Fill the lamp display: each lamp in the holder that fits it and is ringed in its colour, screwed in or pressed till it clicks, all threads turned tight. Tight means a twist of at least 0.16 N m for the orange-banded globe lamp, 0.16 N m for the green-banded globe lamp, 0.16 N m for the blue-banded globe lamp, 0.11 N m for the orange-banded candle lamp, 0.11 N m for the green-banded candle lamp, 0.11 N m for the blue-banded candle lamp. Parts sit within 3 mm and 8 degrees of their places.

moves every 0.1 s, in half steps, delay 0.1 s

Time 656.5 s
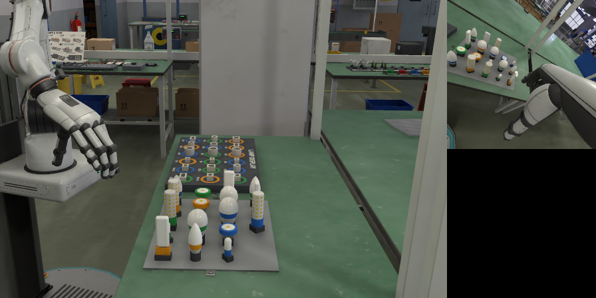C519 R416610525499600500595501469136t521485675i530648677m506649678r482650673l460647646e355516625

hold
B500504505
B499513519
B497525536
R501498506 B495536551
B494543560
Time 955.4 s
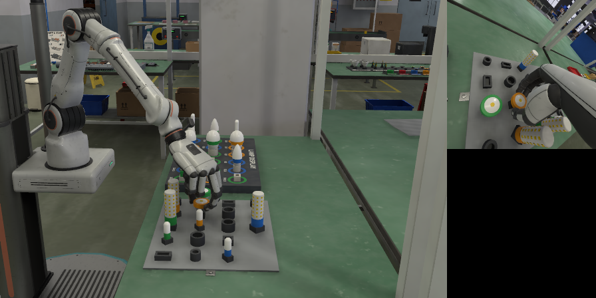C519 R487657574499600500581500442042t521534677i534597678m509597678r486557586l471557578e387534638

R500438516t502525494i498487497m500487496r499501496l500501497
R502422534r499501496l500501497
R502428562l500501497
R503448586r500502498l500501498
R505468602m499488496
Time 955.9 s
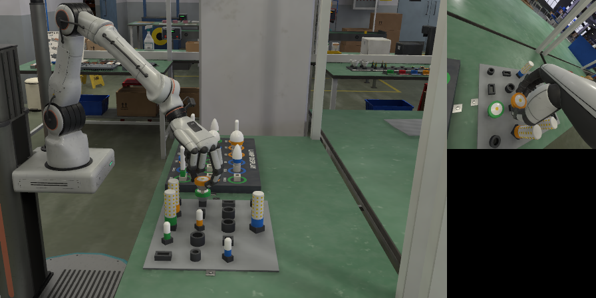C519 R487641584500600499581500441041t521535677i534597678m509597678r486558581l469558573e379530646

R508484608
R506494610502498502500r499502499l500501500
R507498612
R507502612
R507508610
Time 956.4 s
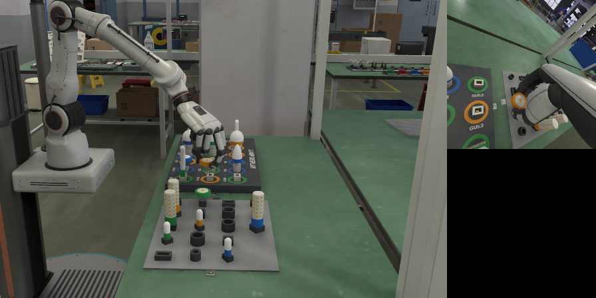C519 R489637613500600498581499442041t521535677i534597678m508597678r485561580l469560572e371527654

R507518596
R505528584502498502500
R503534552
R499532526
R499520506
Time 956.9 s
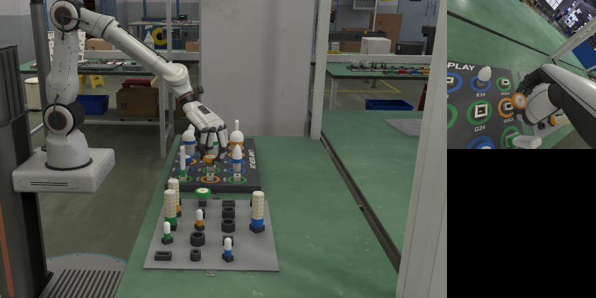C519 R491643633499600498582500442041t521535677i534597678m508597678r485561580l469560572e371527657

R498506502
hold
hold
R498500498
R498504500
R496506501500498498500
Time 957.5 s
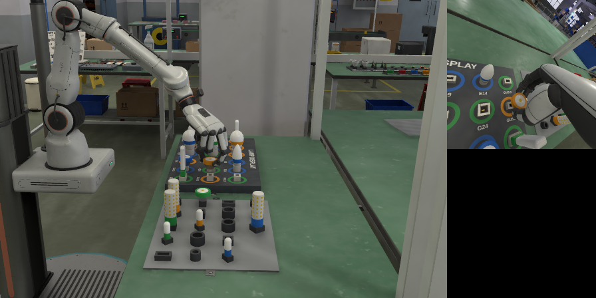C519 R491645634499600499582500442041t521535677i534597678m508597678r485561580l469560572e373528657

R496508501
R498510500
R498512500
R498510500
R498510500
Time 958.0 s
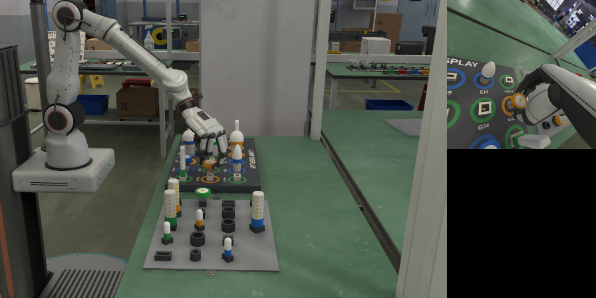C519 R491648634500600499582500443041t521535677i534597678m508597678r485561580l469560572e373528657

R498512500
R498512500
R498508500
hold
hold
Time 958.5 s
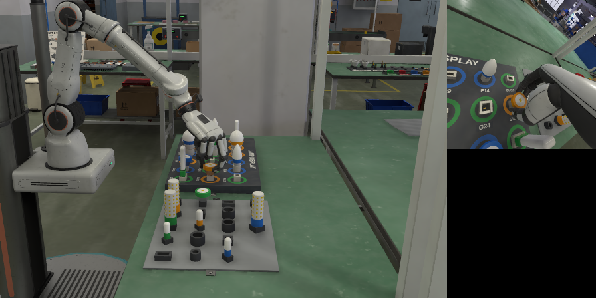C519 R491651634500600499582499443041t521535677i534597678m508597678r485561580l469560572e375528657

R498508500t502529492i498485496m500486495
R498518500t503536489i497481495m500482494
R498526500t503537488i497481494
R496532501t504538488i498481495m500482494
R496532501
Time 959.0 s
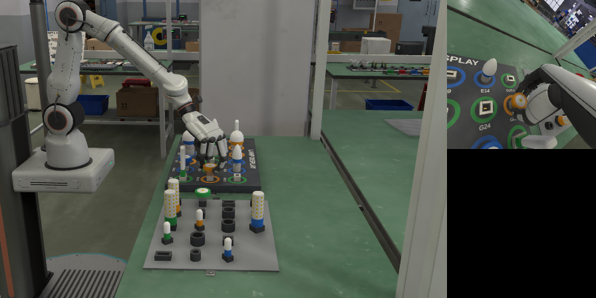C519 R491651634501600499582499443040t520535676i534596678m509597678r485561580l469560572e376528657

hold
hold
R496512501
R496496501
R496494501
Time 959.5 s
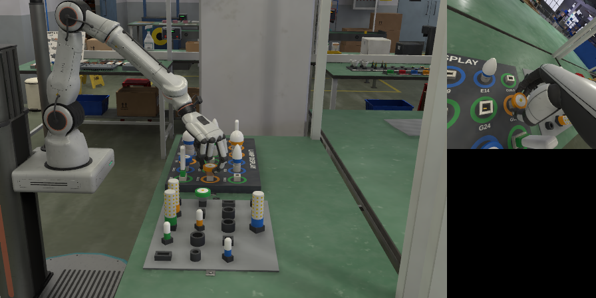C519 R491651634501600499582499443040t520535676i535596678m509597678r485561580l469560572e376528657

hold
hold
R498498500t503528492i497485496m499486495
R498500500t501510498i499495499m500495499
Rt500499500i500501500m500501500
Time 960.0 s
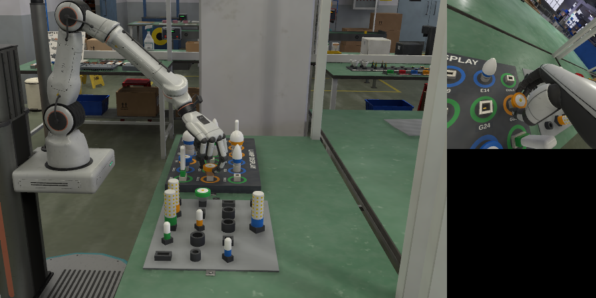C519 R491651634500600499582499443041t521535677i535597678m509597678r485561580l469560572e375528657

R498500500t500499500i500501500
Rt500499500i500502500m500501500
Rt500498500i500502500m500502500
Rt500495500i500505500m500505500r500499502l500499502
R498494498t500497500i499503500
R499476496t501494500i499506500m500507500r501495505l501496505
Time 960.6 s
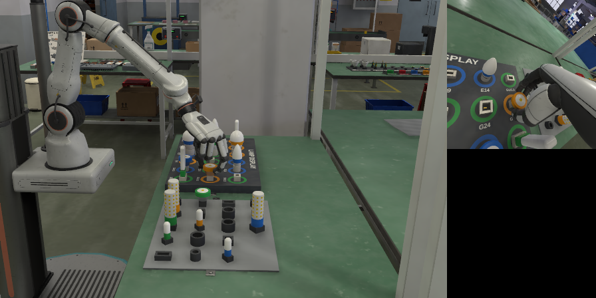C519 R491651634500600499582500443051t520530677i535603678m509603678r486560581l468559574e375528657

R498460484m500504500r500498508l501499504
R494460454500498502500r500499506l501498507
R490472427r500499504
R490488409502496500500r500500503l501498504
R489500403500496498500r500500503l501500503
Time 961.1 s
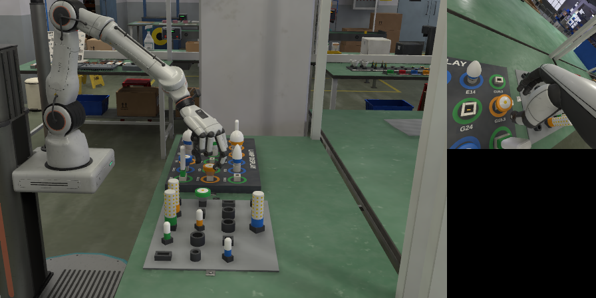C519 R489643623499600499583501444061t521525677i534607679m509608678r486556589l469556582e372527656

R489508401500496500500r500500503
R489514405498496500500r500500503
R491520414498496498500
R491526433498496498500
R493526459
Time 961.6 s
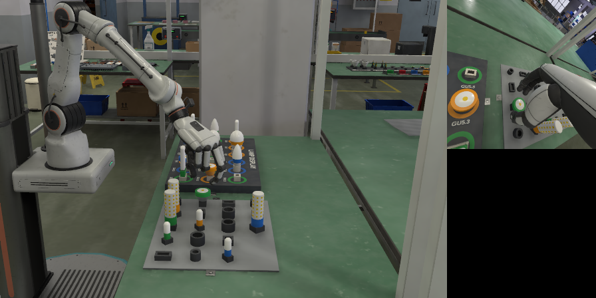C519 R487648598499600500585501448061t521525677i534607679m509608678r486557594l470556584e376529650

R495524480498500500500
R497516494
hold
R498498500
hold
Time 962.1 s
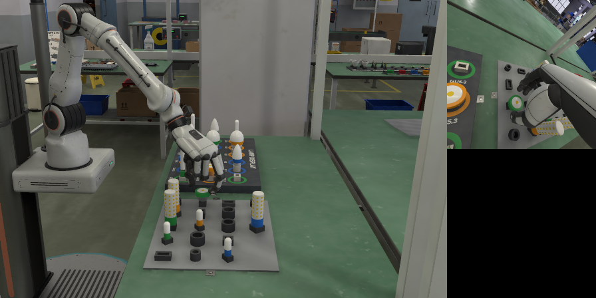C519 R487652594499600500586501448061t521525677i534607679m509608678r486557594l470556584e380530647

R498502500t500504500i500495500m500496500
R498514500t500505500i500493500m500494500
R498526502t500505500i500493500m500494500
R498526500t500505500i500493500m500494500
R500516500t500504500i500493500m500494500
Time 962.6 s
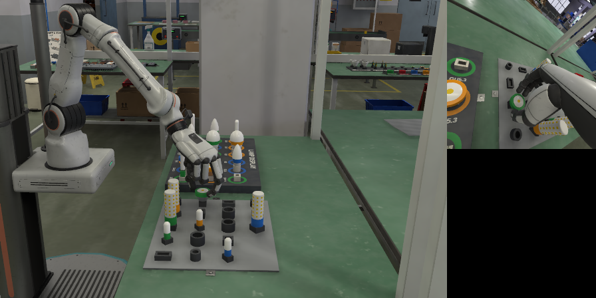C519 R487656594499600500586501448049t522530677i534600679m509601678r486557594l470556584e381530646

Rt500504500i500493500m500494500
Rt500500499i499499500m500494500
Rt500506499i499496499m500498499r500500499
Rt501512498i499494498m500496498r500501496l500500497
Rt501517497i499491498m500494497r500500496l501500496
Rr500500496l501501496
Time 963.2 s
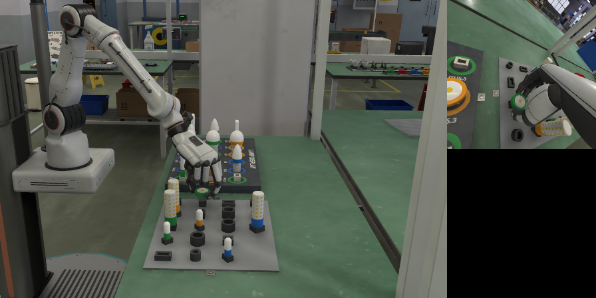C519 R487657594499600500586500448042t521532677i534595678m509596678r486557591l470556582e382531646

R498500500i499491498r500500496l501501496
Rr500500496
Rr500501496l500501497
Rr500501496l500501497
R498490500t502522495i498488497m499490497r500501496l500501497
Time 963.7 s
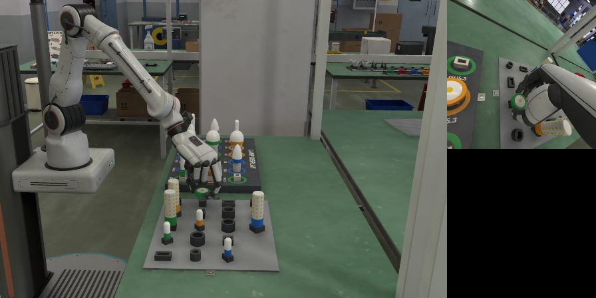C519 R487657594499600500586500448042t521533677i534595679m509596678r486558585l470558577e382531646

R498474502t502524494i498487496m499489496r499501496l500501497
R508454513t502525494i498486496m499488496l500501497
R520438532m500488496r499502498l500501498
R537438554500498500500
R550448572r500502499
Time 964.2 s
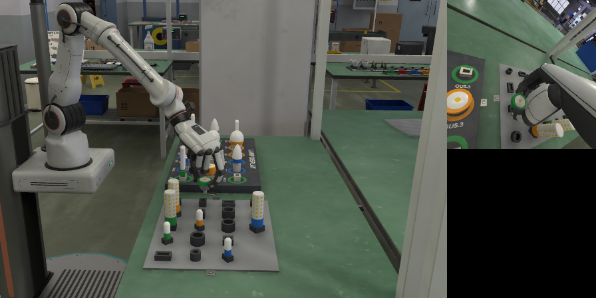C519 R490647598500600499586500448041t521533676i534595678m509596678r486559580l469559572e379529649

R557464581r500502499
R558470585
R560478587500498500500
R560484587
R555498581502498500500
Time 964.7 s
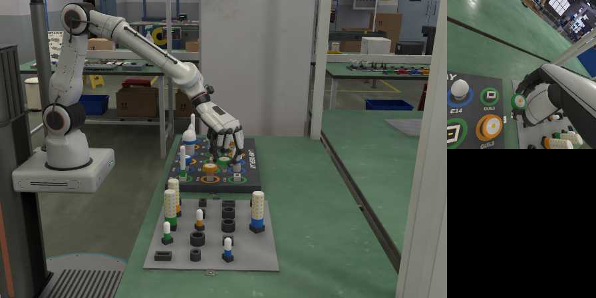C519 R505639620499600498586500449041t521533676i534595678m509596678r486561579l469559572e382530653

R548516570
R530530546
R513532522
R503524506
R498510500
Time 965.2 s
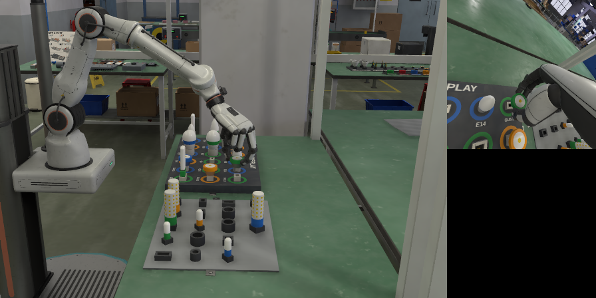C519 R515644634498600499586501450041t521533676i534595678m509596678r486561579l469559572e391533655

hold
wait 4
R498498498
hold
hold
hold
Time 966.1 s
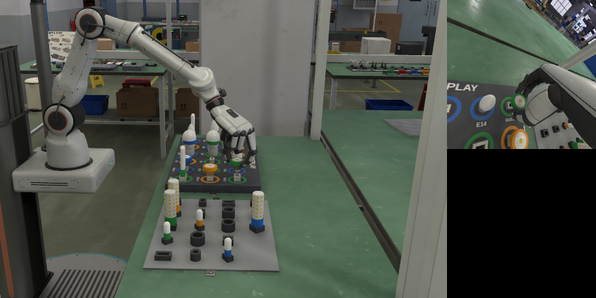C519 R515645634499600499586501450041t521533676i534595678m509596678r486561579l469559572e392533655

R498500498
R498504498498500500500
R498508500
R500510500
R498510500
R498508500
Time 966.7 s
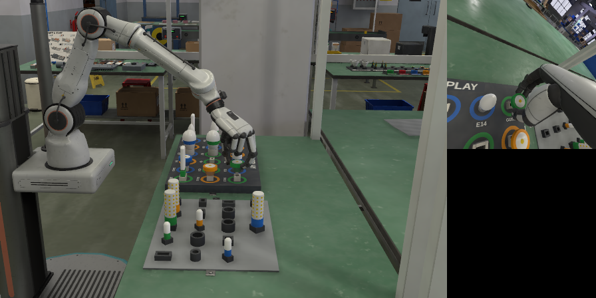C519 R515647634499600499586500450041t521533676i534595678m509596678r486561579l469559572e393533655

R498508500
R498510498
R498512498
R498508500
R496504501
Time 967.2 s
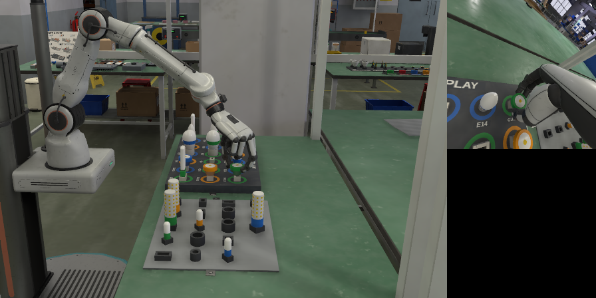C519 R515650634499600499586500450041t521533676i534595678m509596678r486561579l469559572e394534655

hold
hold
R498502498
R498508498t504535490i497481495m499484494
R498516500t505538489i497480494m499483494
R496526501t505538488i497480494
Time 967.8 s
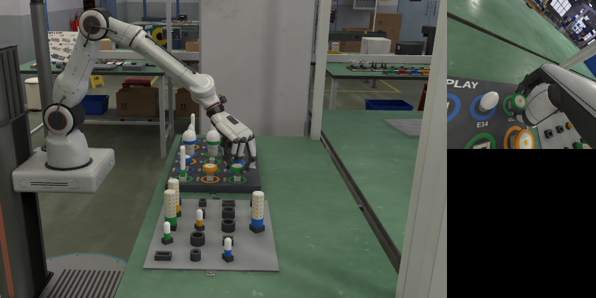C519 R515651634499600499586500450040t521533676i534594678m508595678r486561579l469559572e395534655

R496532499
R496532499t503538488m500483493
hold
hold
R494510499
R494494499
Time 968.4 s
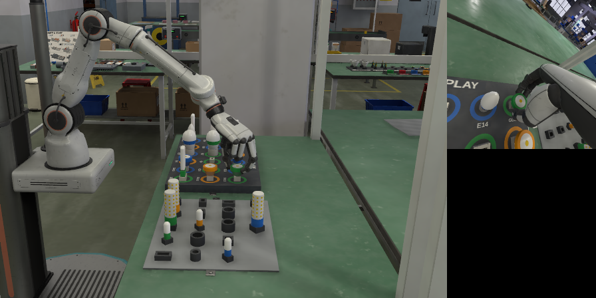C519 R515652634500600499586500450040t521533676i534594678m509595677r486561579l469559572e395534655

R496492501
hold
hold
R496496501t502529493i497485496m499487496
R496498499t501510499i499495499m500495499
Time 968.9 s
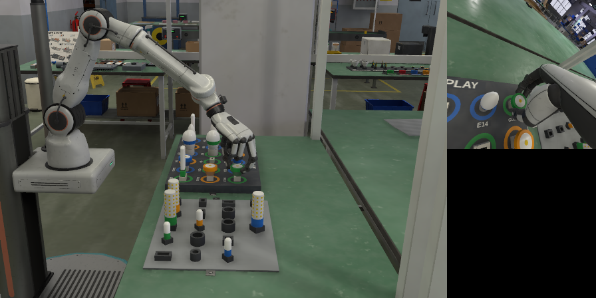C519 R515651634499600499586500450040t521534676i535595678m509595677r486561579l469559572e395534655

R496496499t500499500i500501500m500501500
R496494499t500499500
R498492500t500498499i500501499m500501499
R498490500t500498499i500501499m500501499
R498486500t500495500i500506500m500505500r500499502l500499502
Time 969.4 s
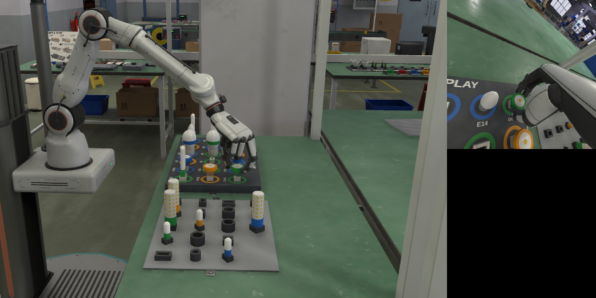C519 R515651634499600498586500450045t521531676i535598678m509598678r486561579l469559572e394534655

R498482500t500496500i499508500m500507500
R498482500t500498500i499506500m500505500r500497508l501497507
R498484500i499502500r500498506l501499504
R500488498t500501500i500499500r500496506l501498507
Rt500501501i500499500r500498505l501499506
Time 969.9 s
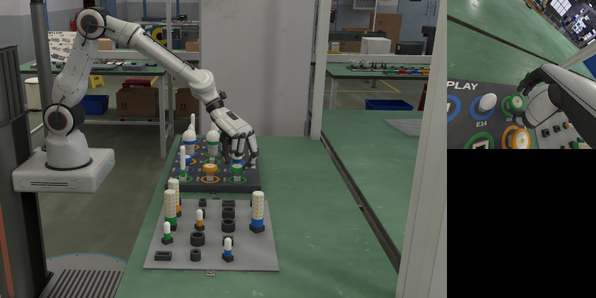C519 R515646634499600498586500450056t521528676i534605678m509605678r486558587l469557578e392533655

hold
Rr500500503
R498494498t500503500i500497500m500498500r500501503l500500501
R497476492t500508500i500491500m500492500
R495456480502500500500t500512500i500488500m500489500
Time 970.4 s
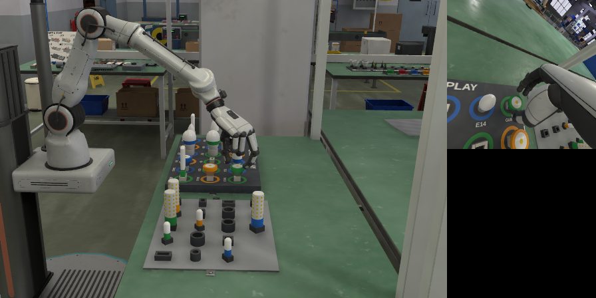C519 R515646634499600499586500450054t521529677i534604678m509604678r486556593l470556584e392533655

R493456446502498500500t500506500i500498500m500493500l501500500
R492466412500496500500t501509498i499496499m500497499r500501499l501500499
R492480392500496500500t500501500i500497500m500499500r500501500l501500500
R491492388t500503499i500498500m500498500
R489500388500496498500t501515496i499493498m500492498r500500497l500500498
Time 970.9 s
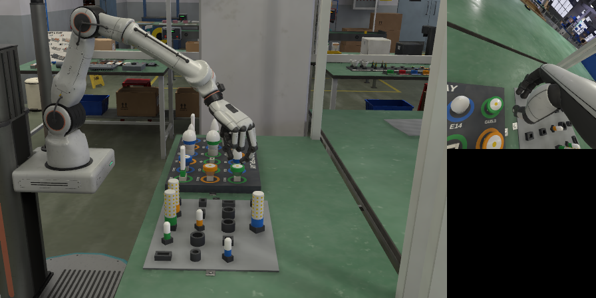C519 R514637617499600499588501452030t522542676i534593678m509594677r486557593l470556584e390532651

R489502388t500501500i500498500m500498500r500499500l500500501
R489502388498496498500t500507498i499495499m500497499r500500499l500500499
R490502390498496500500t499492502i501502501m500502501r500500502l500500501
R490502392t500504500i500498500m500497500r500500499l500500499
R490502390500498498500t499494502i501503501m500502501r500500501l500500501
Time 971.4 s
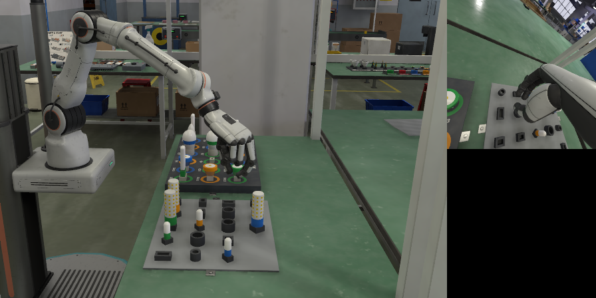C519 R511638587499600500589501455019t522548674i533588677m509589676r486557593l470556584e394536641

R489502386500496498500
R490502390498496500500
R490502392498496500500
R492502390498496498500
R492502390
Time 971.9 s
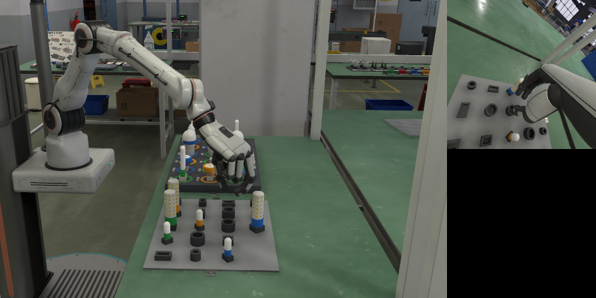C519 R509639557498600500591502458027t521543676i534591678m509591677r486557594l469556584e400543626

R490502392498498498500
R490506392498496498500
R490510394
R491520404500498498500
R491528418498498498500
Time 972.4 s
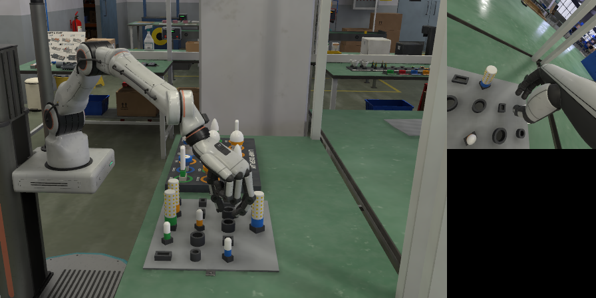C519 R507641527499600500592501461027t521543676i534591678m509591677r486557594l469556584e405558609

R495532448
R497530478498500498500
R499516496
hold
hold
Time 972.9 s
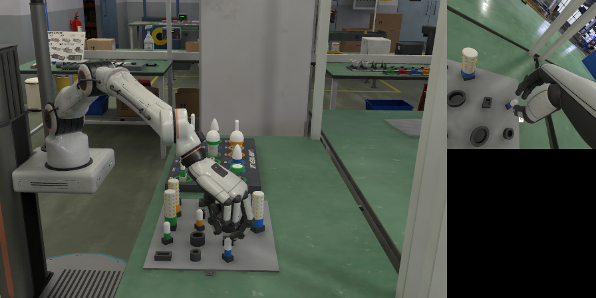C519 R506649514499600500593501462027t521543676i534591678m509591677r486557594l469556584e408570600

hold
hold
hold
R499496504
R499496506
hold
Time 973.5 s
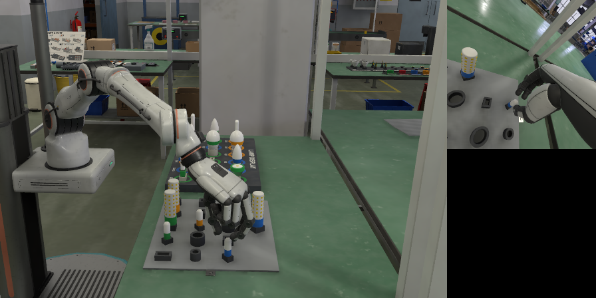C519 R506649514499600500593501462027t521543676i534591678m509591677r486557594l469556584e407569600

hold
hold
R498514502t500505500i500495500m500496500
R498530502
R498536502t500505500i500495500m500496500
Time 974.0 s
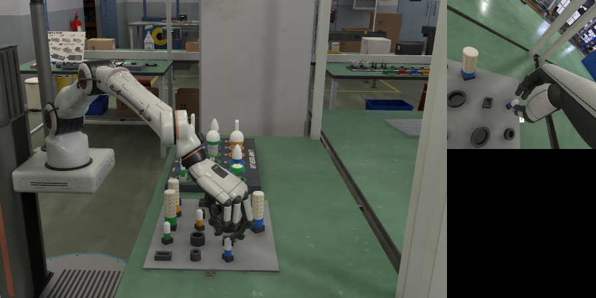C519 R506653515499600500593501462020t521546676i534587678m509588677r486557594l469556584e408570600

R498528500t500504500i500495500m500496500
R498516502t500503500i500495500m500496500
R498506500t500504500i500495500m500496500
Rt500504500i500495500m500496500
R498498502t500499500i499497500m500496500
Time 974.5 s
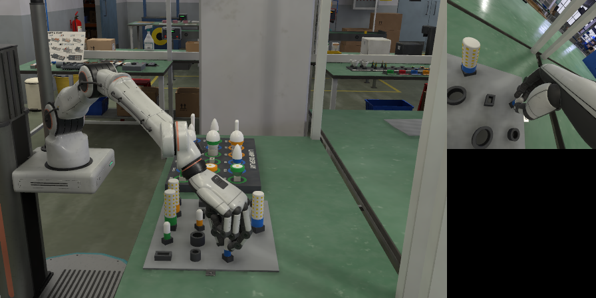C519 R506657514499600500593501462010t521550677i534581678m509583678r486557594l469556584e408571600

Rt501504499i499498499m500499499
Rt501509497i499497498m500498498r500500496l501500497
Rt501514496i499495498m500497498l501501496
Rt501512496m500496498r500500496
R498494502t501513496i498493498m499494498r500500496l501501496
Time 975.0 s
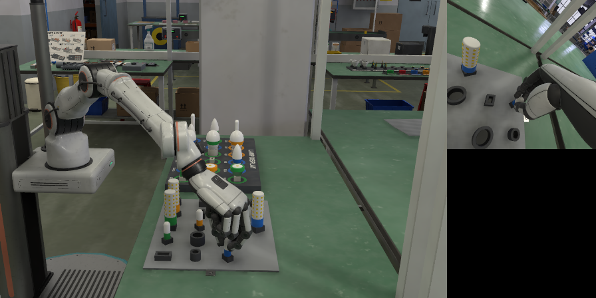C519 R506657515499600500593501462008t521552676i534580678m509583677r486557590l470556581e408571600

R498480502t502514495i498492497m499493497r500500496
R499462508r500501496l500501497
R500448532500502500500m500493497r499501496l500501497
R500442563500506500500r499501496l500501497
R501448587500508500500r499501496l500501497
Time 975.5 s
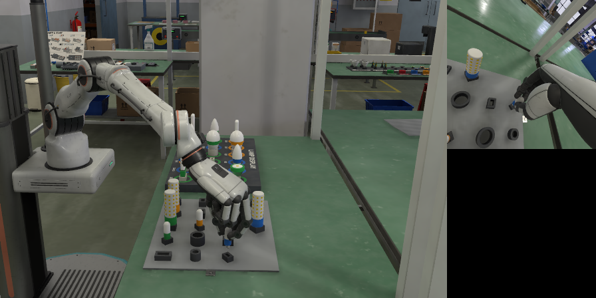C519 R507649519500600500592500461007t521553676i534580678m509582677r486558584l470558576e407566602

R503458600500510502500
R504470608500510502500r500502498l500501498
R505474610500510502500
R503478611500510502500
R504478608500510502500r499502499
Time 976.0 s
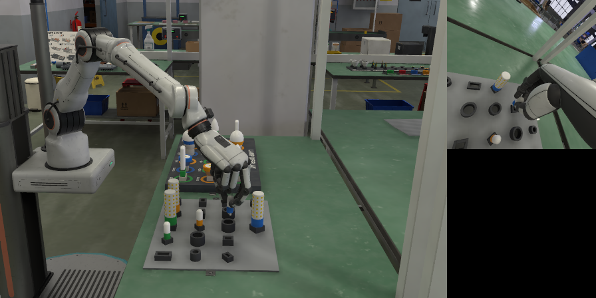C519 R508640546500600499588500452007t521553676i534580678m509582677r486560580l469560573e401547621

R505478610502510502500
R505476610502510502500
R502478607500510502500
R505478610500510500500
R505478610502510502500
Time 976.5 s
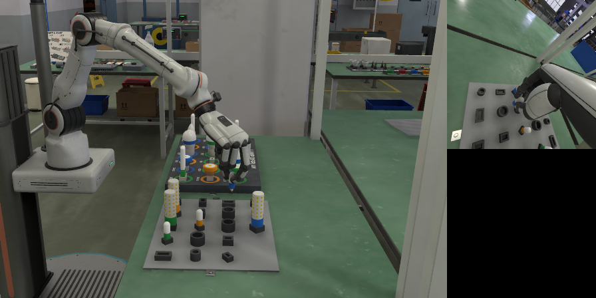C519 R509635575500600499583500444007t521553676i534580678m509582677r485561579l469560572e394537637

R504478606502510502500
R504478604500510502500
R504478608500510502500
R505478610502512502500
R504478606502512502500
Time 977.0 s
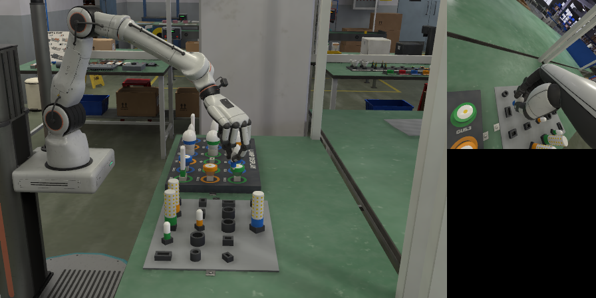C519 R511628607500600498576499435007t521553676i534580678m509582677r485561579l469560572e387531651

R504478608502510502500
R504478606502510502500
R504480606502510502500
R505480610502510502500
R504480606502510502500
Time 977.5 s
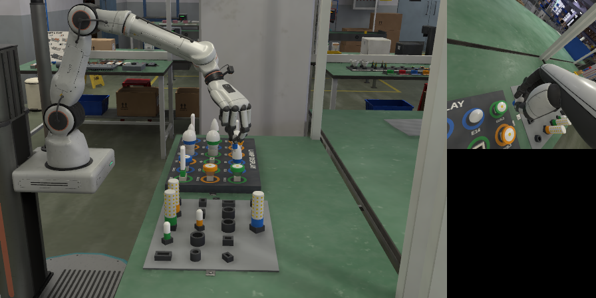C519 R512623633500600498569499428007t521553676i534580678m509582677r485561579l469560572e385531657

R504478608502510502500
R504482608502510502500
R504488608502510502500t501514496
R506504606502510502500
R505524600502510502500
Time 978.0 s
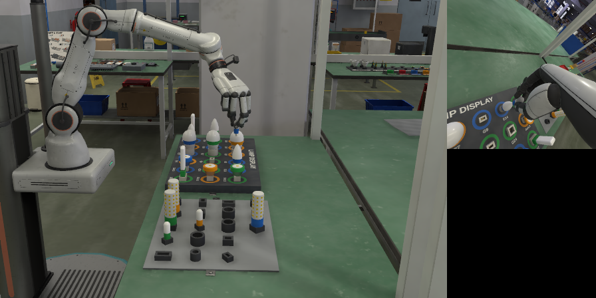C519 R514619662500600499562499421007t521552676i534580678m509582677r485561579l469560572e389532664

R503556582502508502500
R502582558
R500590530502502502500
R499582510
R496564501
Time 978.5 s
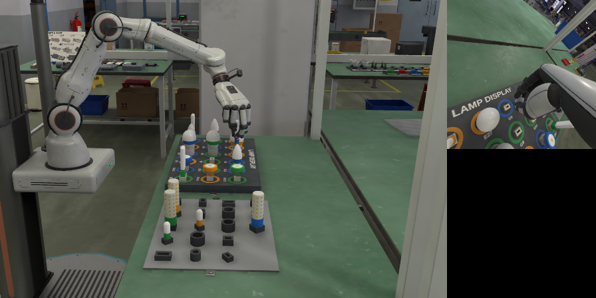C519 R515639679499600499557499418007t521553676i534580678m509582677r485561579l469560572e400538673

R496542497
R497520496
hold
hold
hold
hold
